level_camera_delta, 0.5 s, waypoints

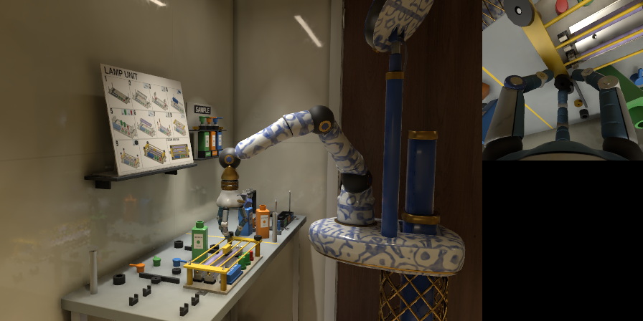R -37 352 1262, 0 100 0, -97 0 -23, 34, tips 0 -25 147, 22 13 146, -22 13 146. Base. Camera 430, 0 8 100, 100 0 0

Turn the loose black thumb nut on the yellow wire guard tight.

R500500500500372500499t500500500i500500500m500500500 B500499500
